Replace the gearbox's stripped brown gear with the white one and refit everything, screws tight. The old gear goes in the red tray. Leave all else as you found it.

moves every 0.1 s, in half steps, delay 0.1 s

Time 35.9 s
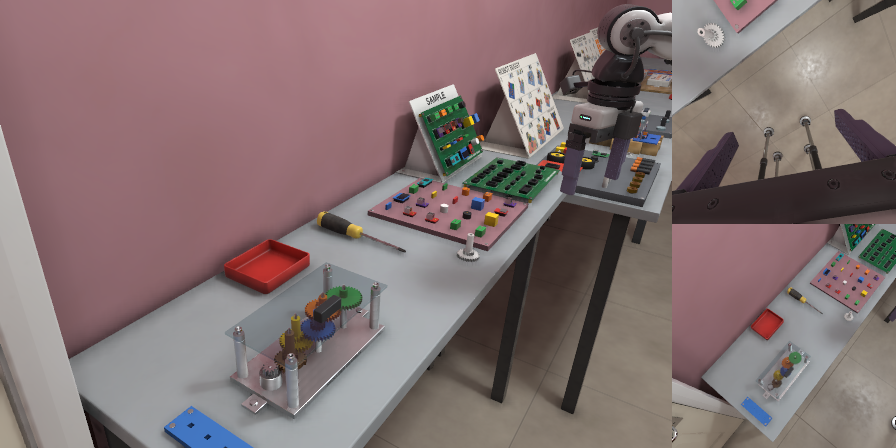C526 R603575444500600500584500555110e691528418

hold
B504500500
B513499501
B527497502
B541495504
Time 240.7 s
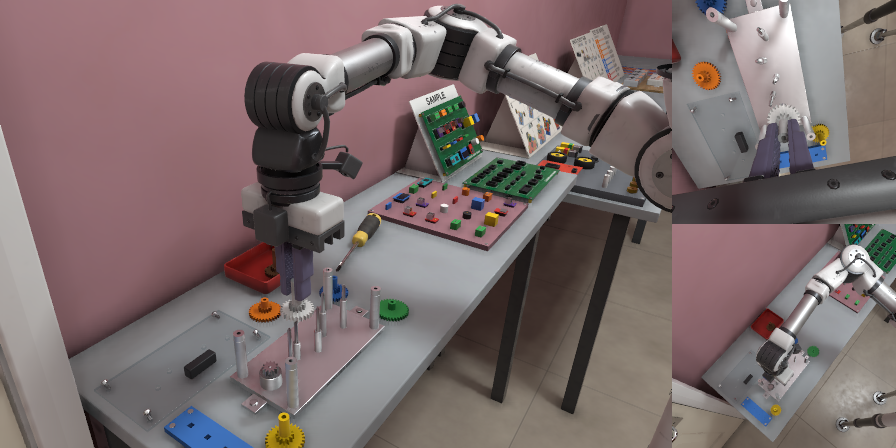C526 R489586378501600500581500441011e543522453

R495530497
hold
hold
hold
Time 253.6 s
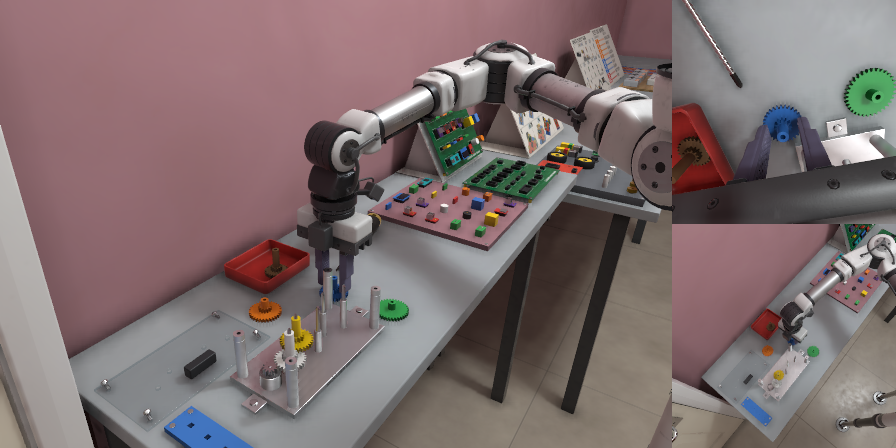C526 R501613426500600500581500441032e573538480

hold
hold
hold
R498486500
R499460502
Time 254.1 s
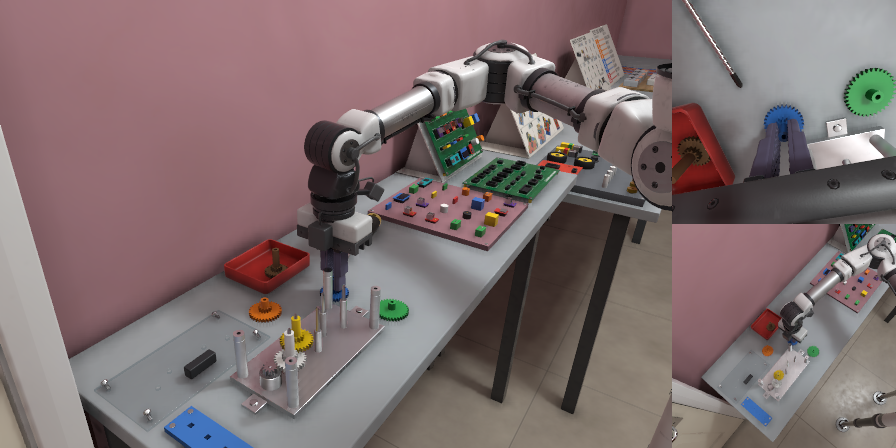C526 R501613426500600500581500441010e573538480

R500436502
R502426500
R500424500
R498424500
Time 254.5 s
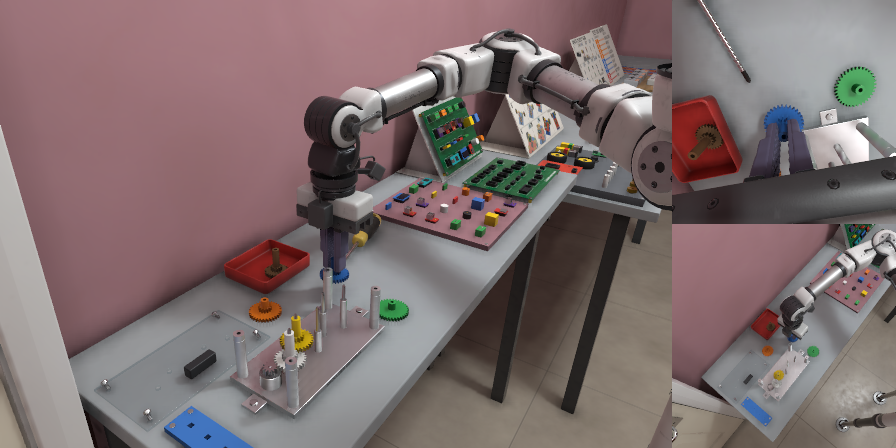C526 R501602427500600500581500441010e574532480

R497430486
R494442458
R489462424
R485482399
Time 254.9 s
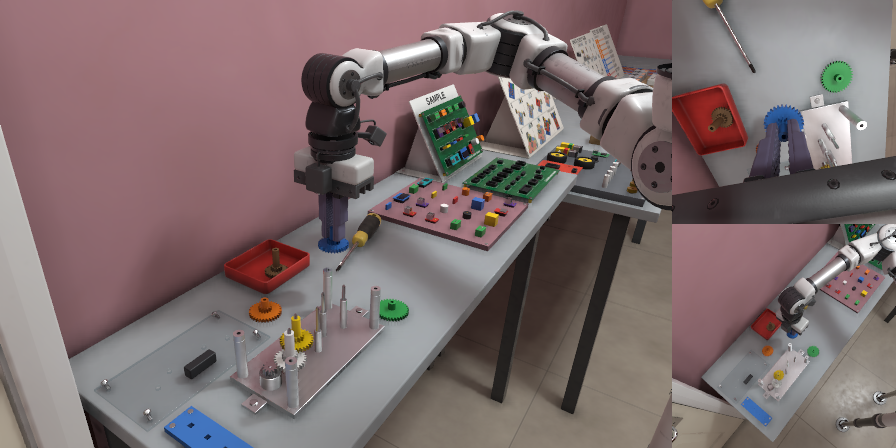C526 R500588423500600500581500441010e573526477

R483494385
R482500381
R486510394
R489524414
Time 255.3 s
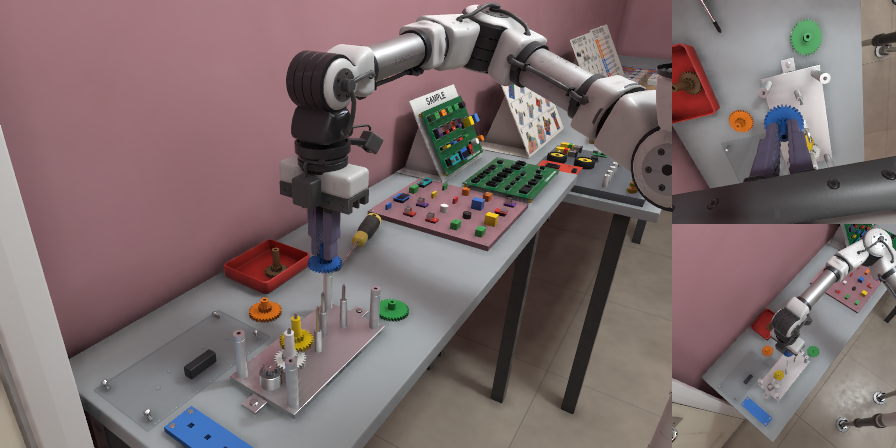C526 R497586402501600500581500441010e559523468

R493536446
R496538474
R500530494
hold
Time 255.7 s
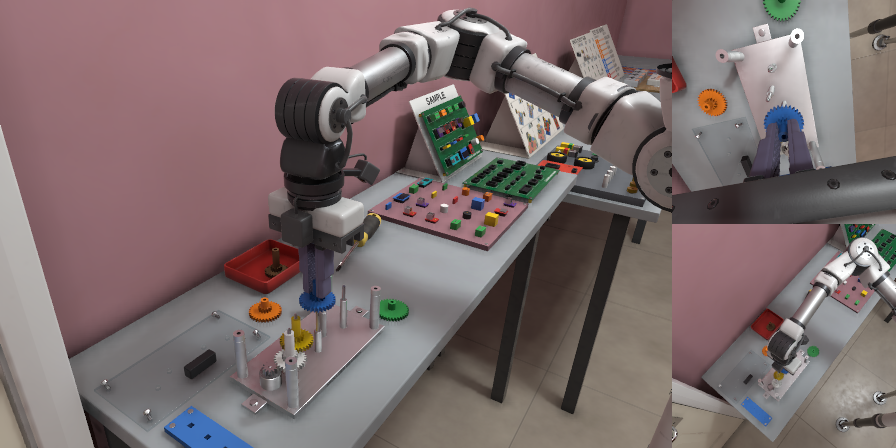C526 R496592389501600500581500441010e550525461

hold
R500500500
hold
R500504500500500500507
R500518500
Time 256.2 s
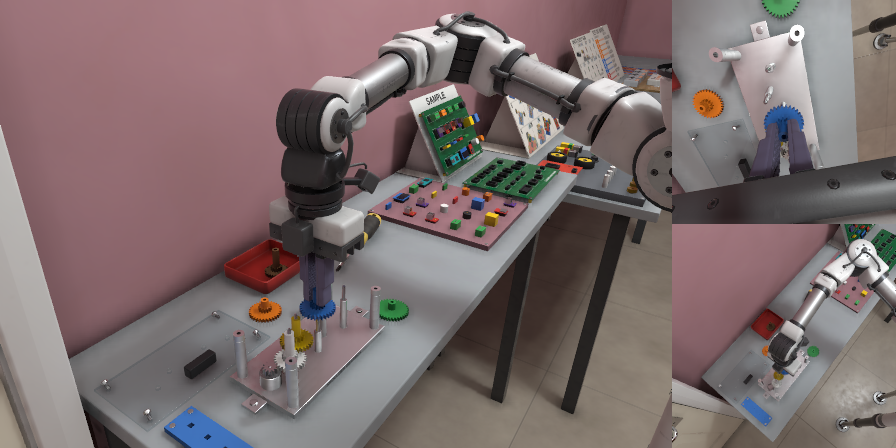C526 R496594389500600500581500441010e550526462

R500532500
R500536500
R500530500
R500522500
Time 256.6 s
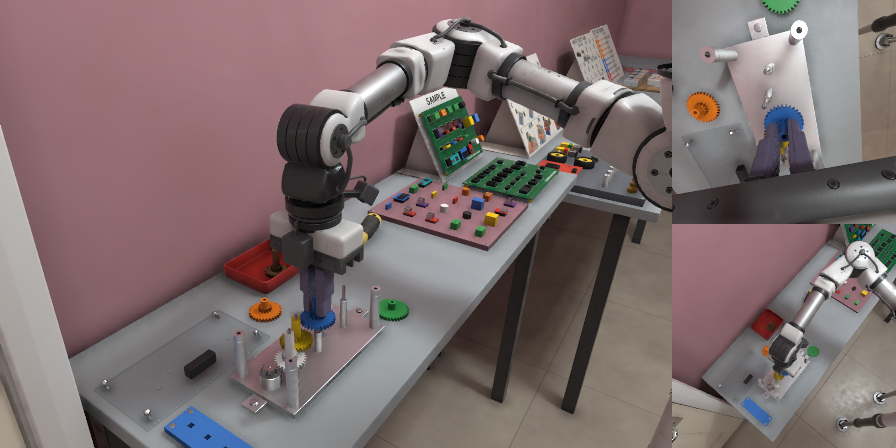C526 R496598389500600500581500441011e549528462

R500514500
R500510500
R500508500
R500506500
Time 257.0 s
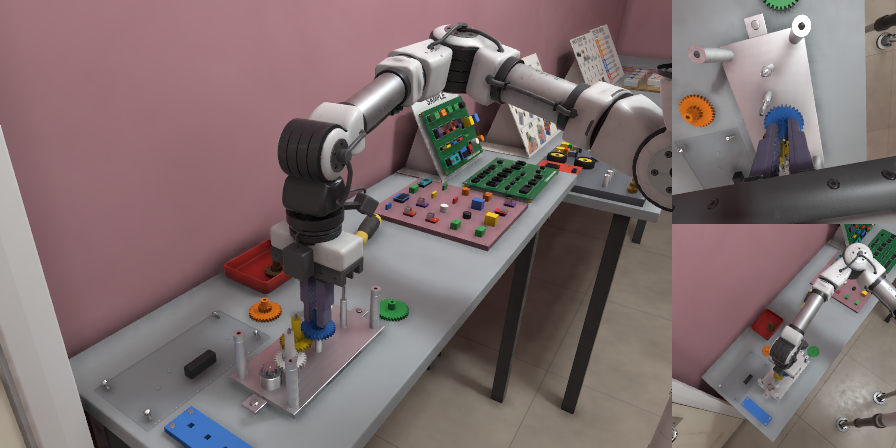C526 R496602389500600500581500441011e549530462

hold
hold
R500506500500500500521
hold
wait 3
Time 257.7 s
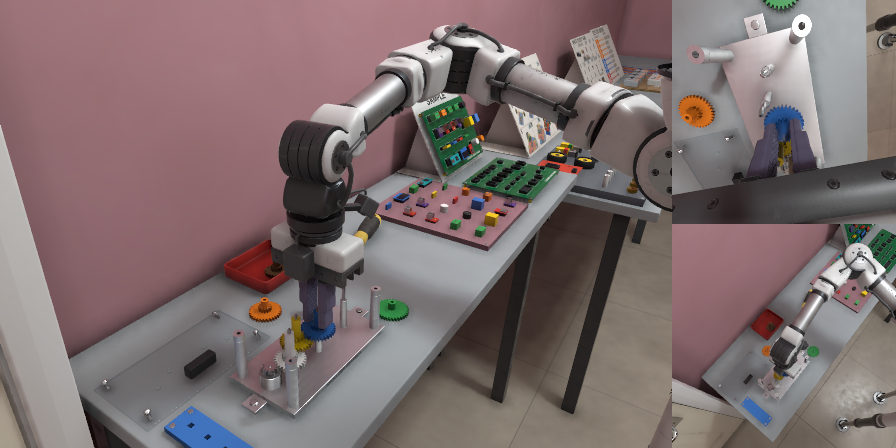C526 R496603389500600500581500441022e549530462

hold
R500492500
R500480500
R500468500
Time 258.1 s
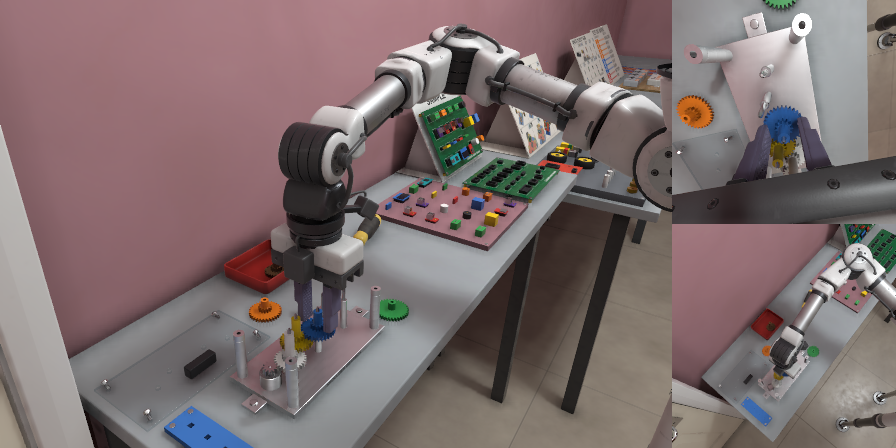C526 R496603389500600500581500441032e549530462

R500460500
R490458511
R474456529
R454466553
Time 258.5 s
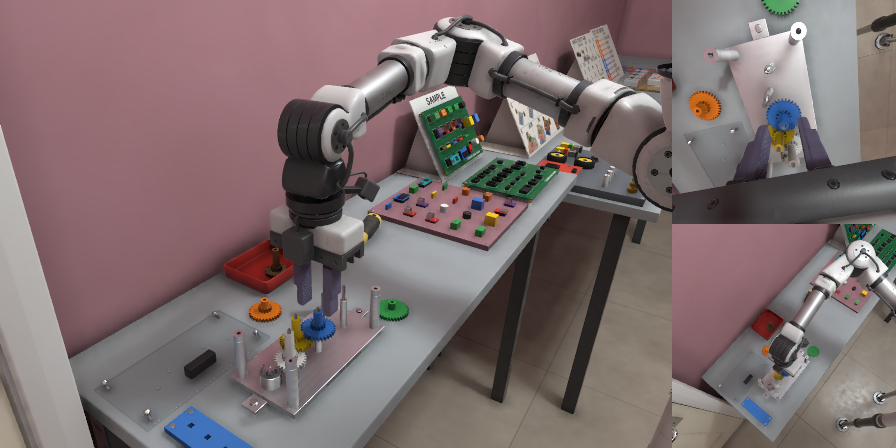C526 R496596389500600500581500441032e550526462

R440482571
R432498581
R429502586
R442524571
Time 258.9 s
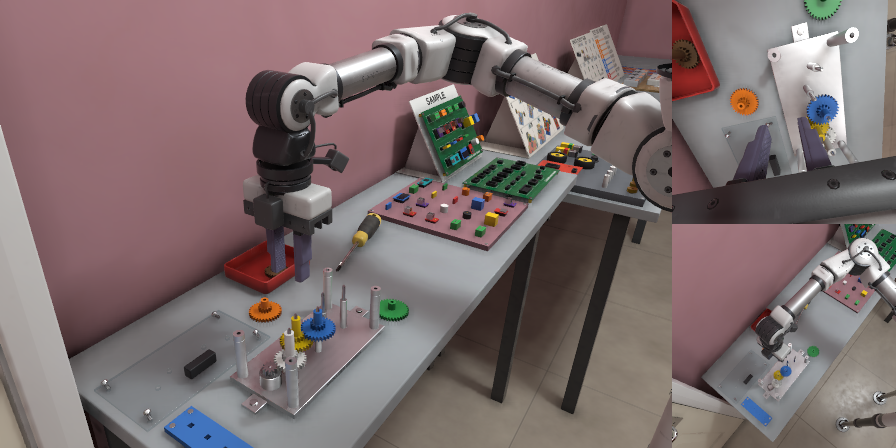C526 R484591402500600500581500441032e552527463

R465560542
R487580514
R497572503
R500546500
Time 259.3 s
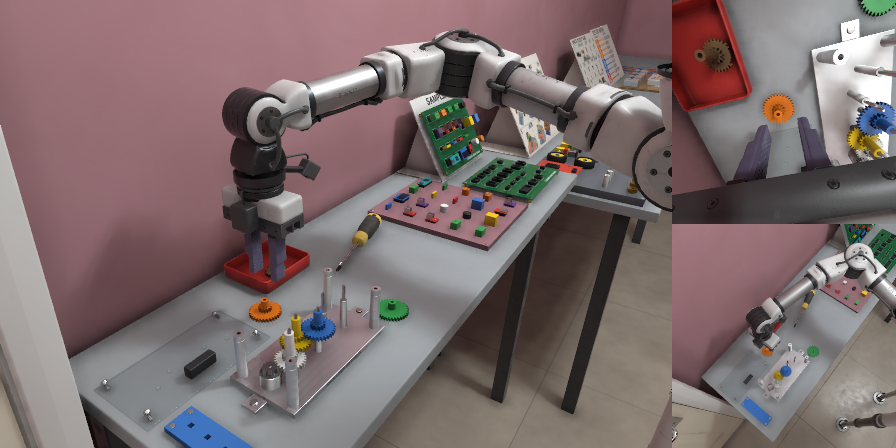C526 R476600412500600500581499441032e550533464

hold
hold
hold
hold
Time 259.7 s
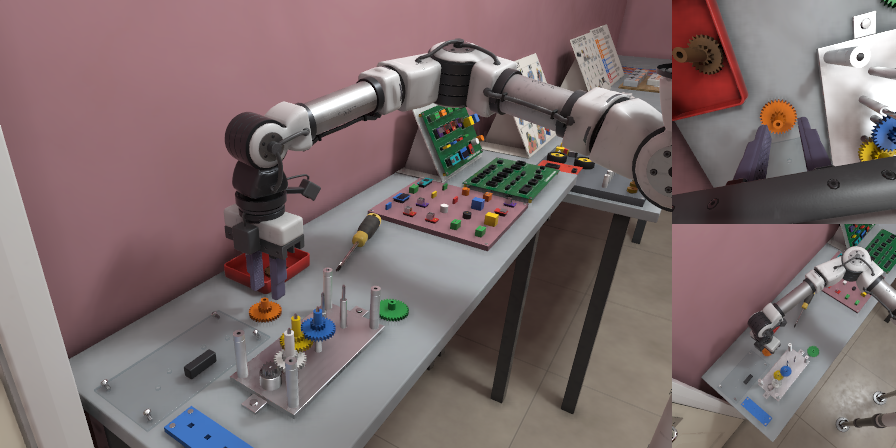C526 R476606412500600500581500441032e550536464

R495514503
R491528506
R491536504
R496534501
R500522500
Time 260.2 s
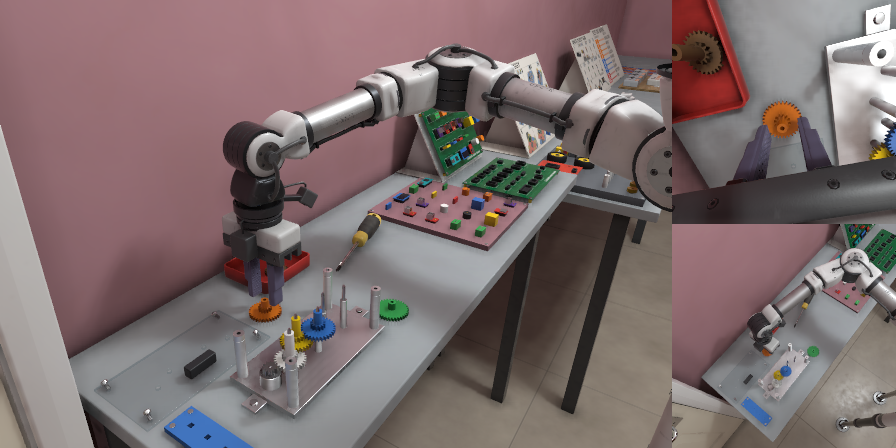C526 R475610413500600500581500441032e549538464

hold
hold
R500500500500500500468
hold
hold
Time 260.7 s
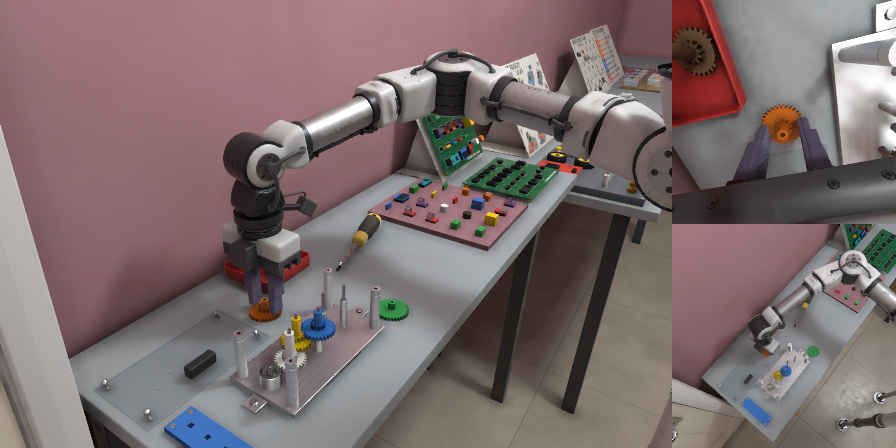C526 R475613413500600500581500441032e549539464

hold
hold
hold
R500498500
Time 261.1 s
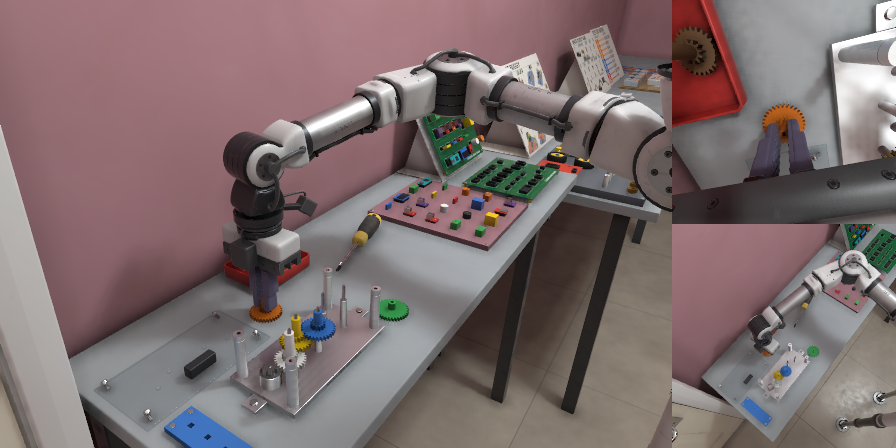C526 R474613413500600500581500441010e548539464

R500474500
R500448500
R500428500
R500424502
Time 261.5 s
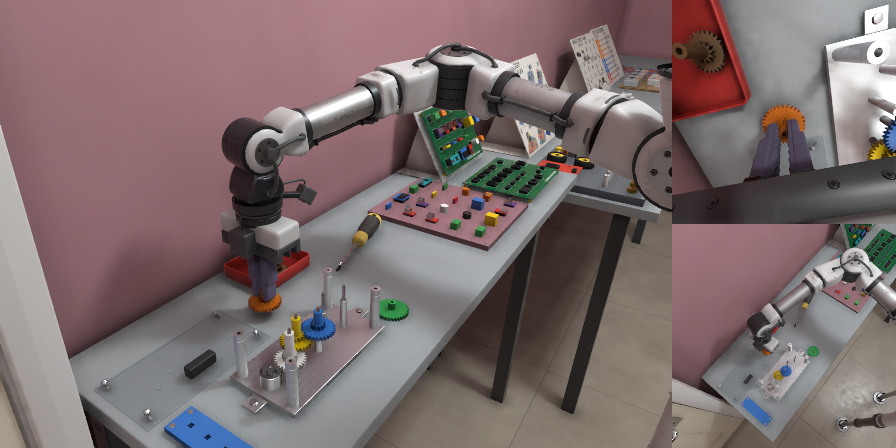C526 R475606413500600500581500441010e549537464

R498422500
R503426497
R525436483
R551450464
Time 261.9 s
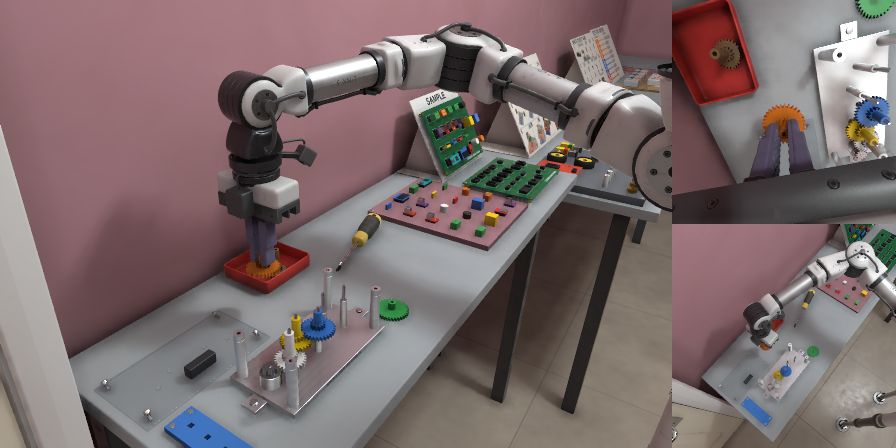C526 R475593413500600500581500441010e550529463

R579470445
R591490436
R584514442
R565530455
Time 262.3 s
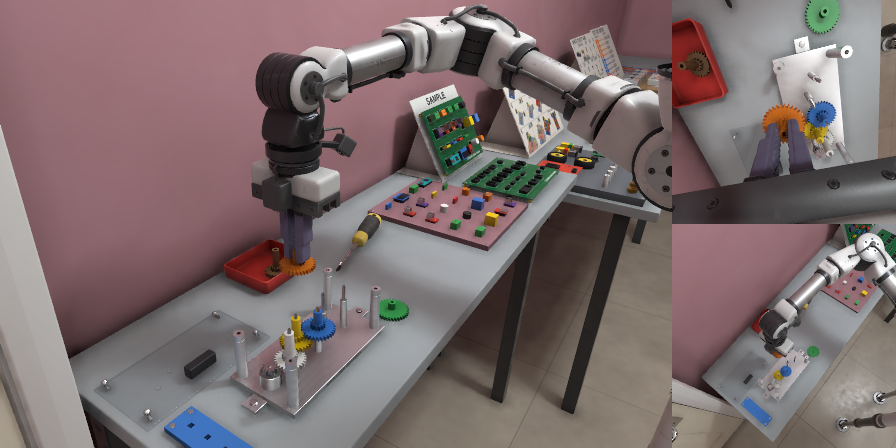C526 R491586402499600500581501441010e555523465

R537538474
R516538490
R501524498
R500510500
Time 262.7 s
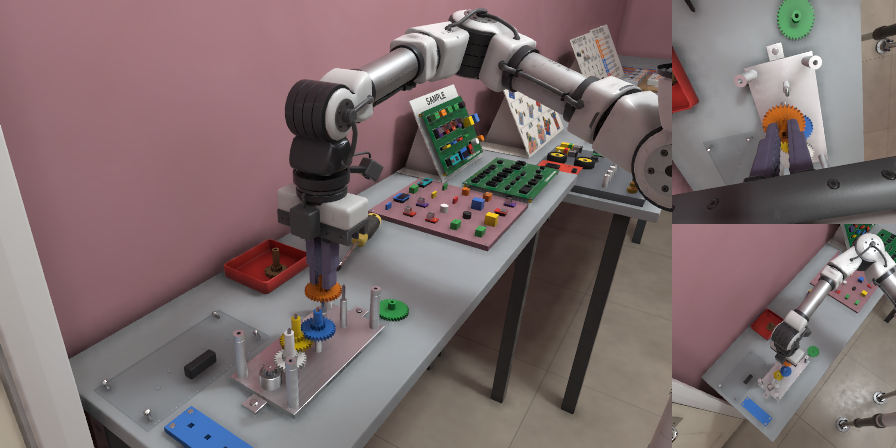C526 R497593397500600500581500441010e556525466

hold
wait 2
R500518500500500500507
R500536500
R500536500
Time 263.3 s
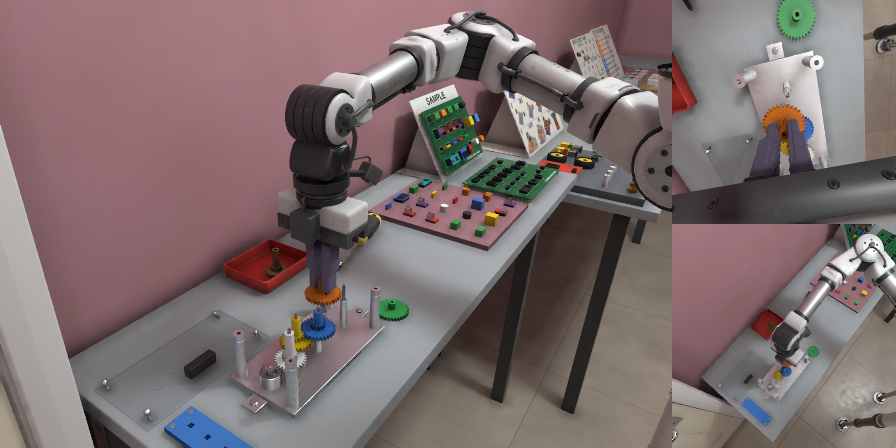C526 R497595397500600500581500441010e556526467

R500522498
R500514498
R500512500
hold
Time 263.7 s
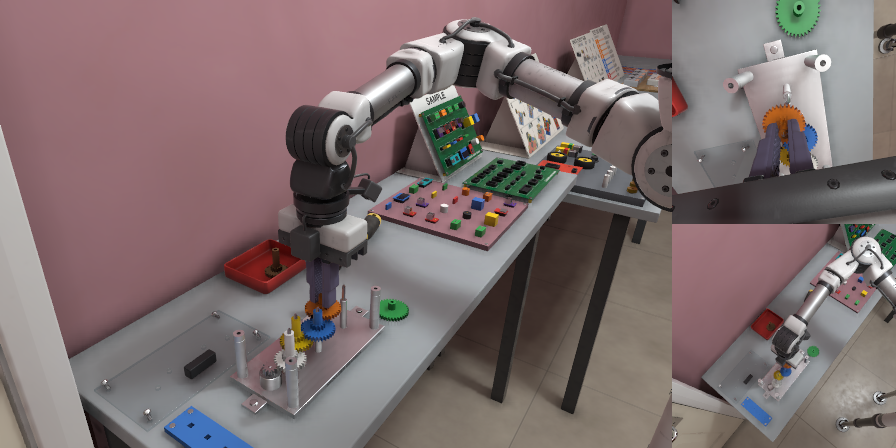C526 R497600397500600500581500441011e555528467

hold
R500504500500500500521
hold
hold
hold
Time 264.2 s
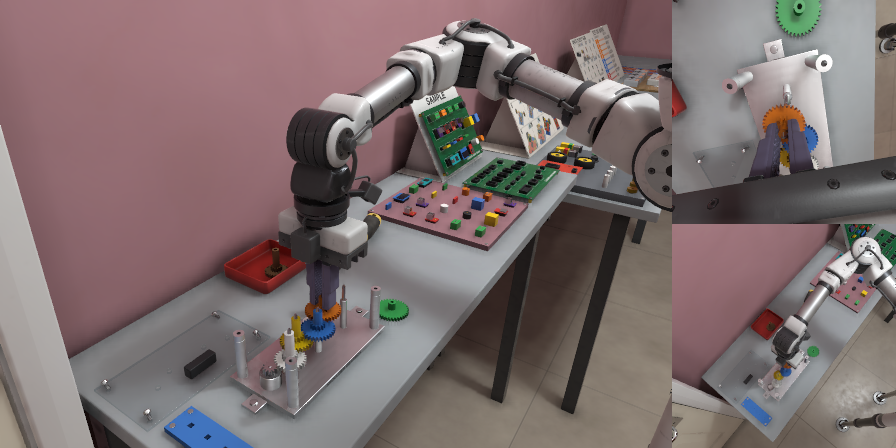C526 R497601397500600500581500441013e555528467

hold
hold
R500486500
R500464500
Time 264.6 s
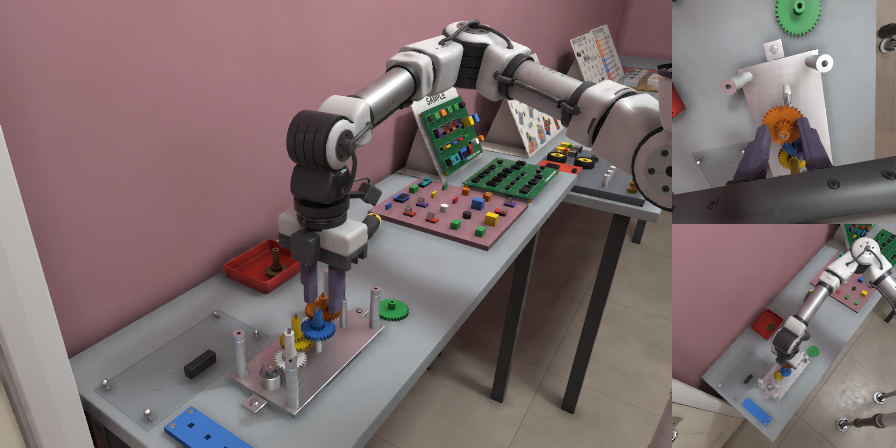C526 R497601397500600500581500441032e555529467

R513448509
R535448524
R562462540
R584480553
